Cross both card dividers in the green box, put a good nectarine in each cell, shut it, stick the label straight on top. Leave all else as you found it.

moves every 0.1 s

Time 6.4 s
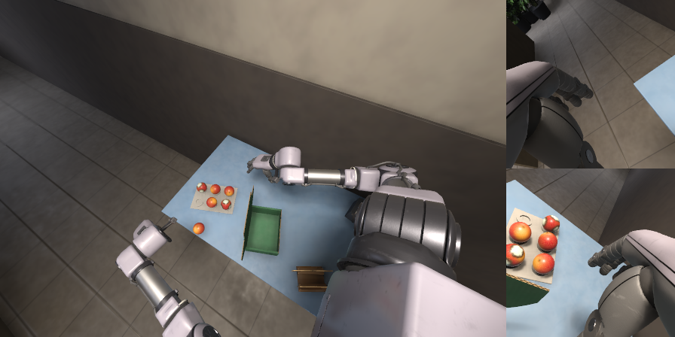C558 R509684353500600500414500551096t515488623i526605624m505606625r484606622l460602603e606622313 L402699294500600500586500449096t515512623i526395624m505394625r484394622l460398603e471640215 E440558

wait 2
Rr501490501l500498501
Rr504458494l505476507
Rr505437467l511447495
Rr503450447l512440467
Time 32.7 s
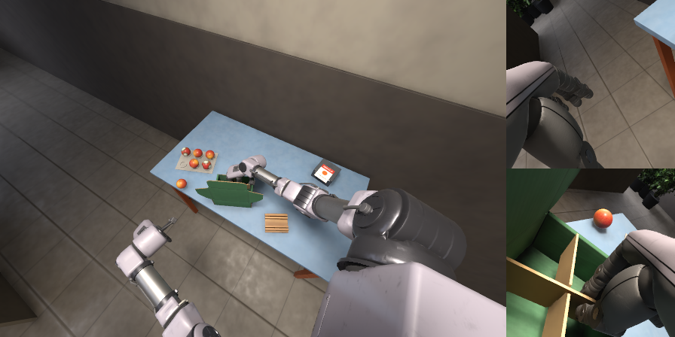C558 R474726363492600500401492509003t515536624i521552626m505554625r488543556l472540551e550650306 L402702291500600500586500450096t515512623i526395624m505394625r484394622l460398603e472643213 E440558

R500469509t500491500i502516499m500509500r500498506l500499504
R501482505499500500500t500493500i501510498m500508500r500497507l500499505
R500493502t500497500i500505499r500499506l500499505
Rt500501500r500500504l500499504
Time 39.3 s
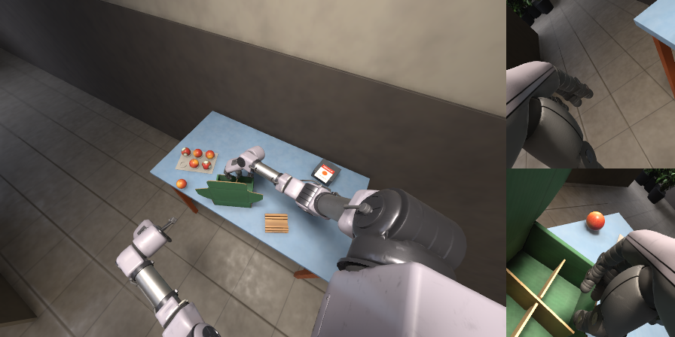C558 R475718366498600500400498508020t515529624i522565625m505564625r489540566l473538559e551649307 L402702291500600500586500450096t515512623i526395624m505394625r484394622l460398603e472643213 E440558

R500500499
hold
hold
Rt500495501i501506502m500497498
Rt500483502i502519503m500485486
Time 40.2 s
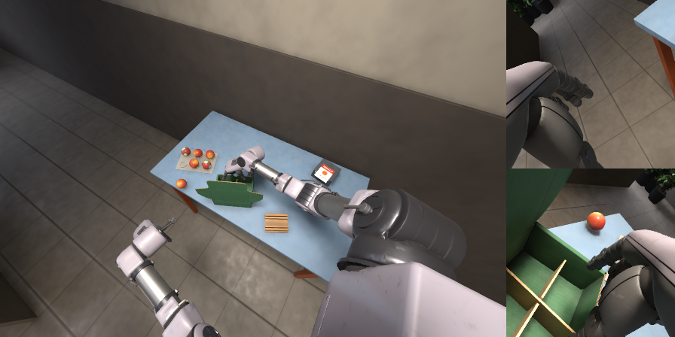C558 R475718366497600500400497508067t515490624i525601626m505544578r489540566l473538559e551649307 L402702291500600500586500450096t515512623i526395624m505394625r484394622l460398603e472643213 E440558

Rm500500492
hold
Rm500500499
L499500499500499500500
L497501498502497501500
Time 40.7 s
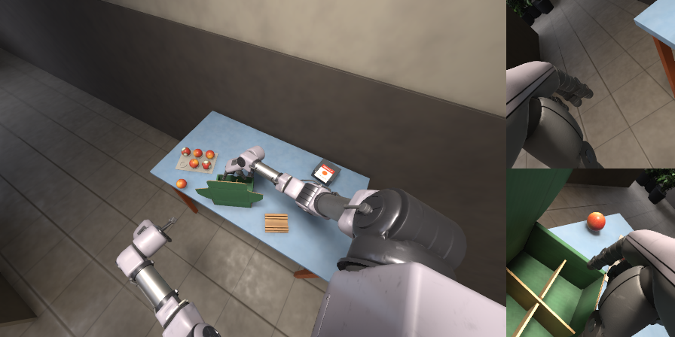C558 R475718366497600500400497508069t515488623i525601626m505544574r489540566l473538559e551649307 L402702291500600500587500450096t515512623i526395624m505394625r484394622l460398603e472643213 E440558

L494502496504495502500
L491503494506492503500
L488503492507490504500
L486504489510488505500
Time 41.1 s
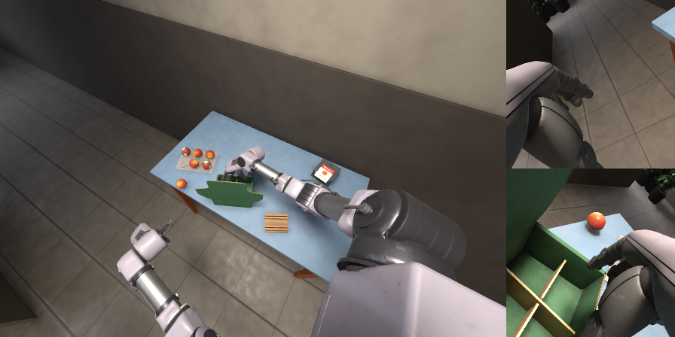C558 R475718366497600500400497508070t515488623i525601626m505544574r489540566l473538559e551649307 L398703289496600507591507459096t515512623i526395624m505394625r484394622l460398603e472644211 E440558

L484504487512486506500
L482503485515485507500
L482500484518484508500
L482498481520485509500
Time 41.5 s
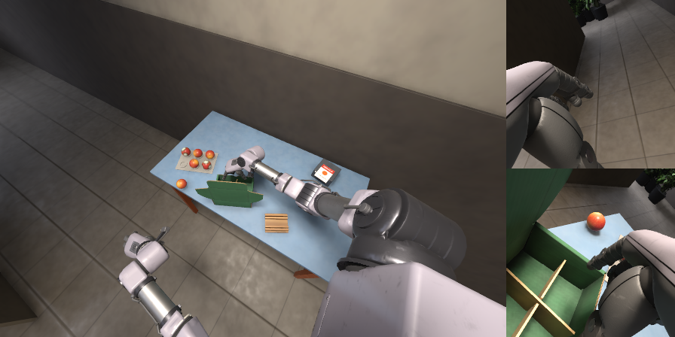C558 R475718366497600500400497508070t515488623i525601626m505544574r489540566l473538559e551649307 L391704284483595526596522482096t515512623i526395624m505394625r484394622l460398603e475648205 E440558

L482494480522486510500
L481487481524489512500
L481477484526492515500
L482464489526498519500
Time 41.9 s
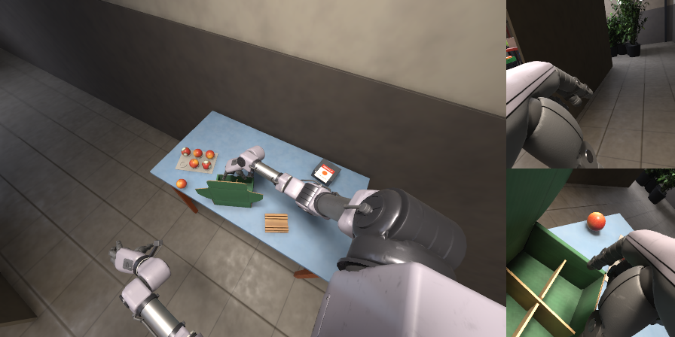C558 R475718366497600500400497508070t515488623i525601626m505544574r489540566l473538559e551649307 L383699278465581548593537505096t515512623i526395624m505394625r484394622l460398603e479653197 E440558

L486451495525505522500
L492440501523513524500
L503436507520520524500e502503491
L514443509514525521500e502502494
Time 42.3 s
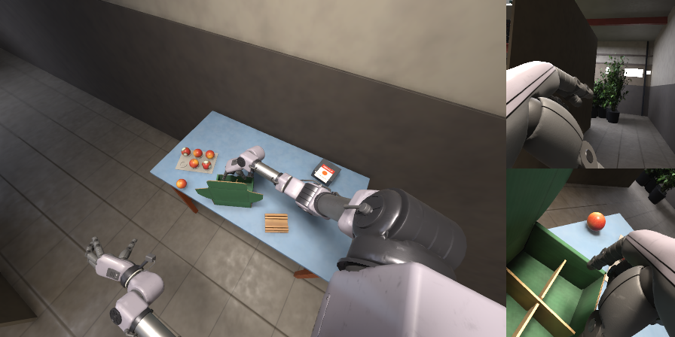C558 R475718366497600500400497508070t515488623i525601626m505544574r489540566l473538559e551649307 L378674278453542578576564512096t515512623i526395624m505394625r484394622l460398603e480655191 E440558

L525453510509530516500
L530468506502531510500
L532483501496531503500
L532496496490529498500
